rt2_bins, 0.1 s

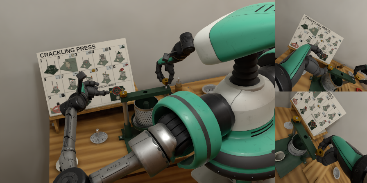R 479 -73 277, -1 0 -100, 98 18 -1, 26, tips 15 26 124, 24 66 126, 6 67 125, -11 43 56, -22 42 51. L 528 209 322, 15 -89 -42, -99 -17 0, 53, tips 14 -13 125, 23 -80 126, 6 -81 126, -10 -40 66, -21 -39 60. Base. Camera -428 589 977, 72 -41 -56, -54 -84 -7

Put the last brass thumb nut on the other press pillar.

0 128 128 126 128 128 128 226 128 128 128 128 128 128 128 128 128 128 128 128 128 128 128 128 128 128 128 128 128 114 128 128 128 128 128 128 128 128 128 128 128 128 128 128 128 128 128 128
